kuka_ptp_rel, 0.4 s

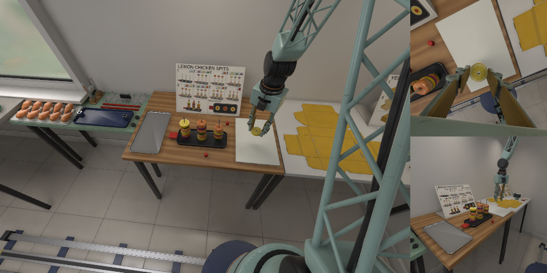R joints -2 33 125 -3 22 37, 639 17 153, 0 -2 -100, -53 -85 1, 50. Torso joints 163. Camera 56 218 786, 62 7 -78, 11 -99 0

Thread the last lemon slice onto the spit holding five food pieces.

PTP_REL {A1 -7.55, A2 -3.00, A3 -3.73, A4 0.12, A5 6.74, A6 7.43}
GRIP(46.6)
